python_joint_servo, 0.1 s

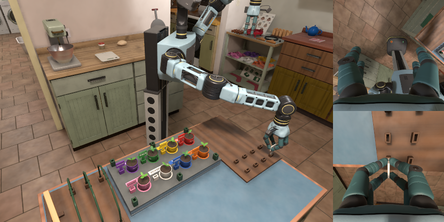R joints 83 29 -90 38 -95 80 45, 641 -339 71, 7 -5 -100, -81 58 -8, 0, tips 19 -7 130, 19 8 130, -19 8 130, -19 -8 130. L joints 158 30 -127 81 -37 106 -51, 415 186 464, 0 0 -100, 0 -100 0, 112, tips 19 66 131, 19 -66 131, -19 -66 131, -19 66 131. Torso joints 689. Base. Camera 422 -1180 753, -30 77 -57, 93 37 1
right.servo_j([1.455, 0.514, -1.567, 0.666, -1.651, 1.395, 0.785])
right.gripper.move(0.000)
right.move_thumb(0.019, -0.007, 0.130)
right.move_index(0.019, 0.008, 0.130)
right.move_middle(-0.019, 0.008, 0.130)
right.move_ring(-0.019, -0.008, 0.130)
left.servo_j([2.765, 0.523, -2.220, 1.415, -0.639, 1.844, -0.893])
left.gripper.move(0.112)
left.move_thumb(0.019, 0.066, 0.131)
left.move_index(0.019, -0.066, 0.131)
left.move_middle(-0.019, -0.066, 0.131)
left.move_ring(-0.019, 0.066, 0.131)
torso.move(0.689)
base.move(0.000, 0.000, 0.000)

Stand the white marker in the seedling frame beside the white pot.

right.servo_j([1.477, 0.536, -1.566, 0.703, -1.651, 1.420, 0.800])
right.move_thumb(0.019, -0.001, 0.128)
right.move_index(0.019, -0.002, 0.126)
right.move_middle(-0.019, -0.001, 0.126)
right.move_ring(-0.019, 0.001, 0.126)
